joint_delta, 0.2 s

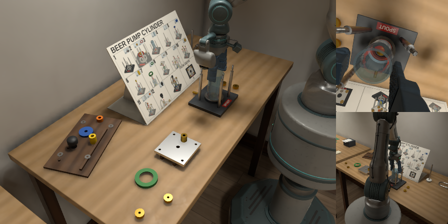R joints -32 11 126 0 42 26, 374 216 127, 1 1 -100, -11 99 0, 66. Torso joints 125. Base. Camera -114 1008 695, 52 -58 -62, -75 -66 0

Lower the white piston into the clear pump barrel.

R514476474500552475500 B500500500
